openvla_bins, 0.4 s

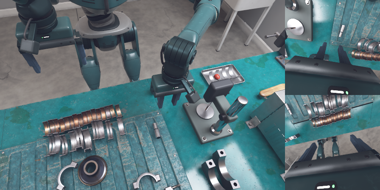R -221 -85 503, -4 56 83, -96 22 -20, 110. L 80 25 603, -4 60 80, -97 18 -18, 38. Camera 1541, 4 -56 -83

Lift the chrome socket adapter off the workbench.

128 128 128 128 128 128 255 109 178 133 127 129 129 87
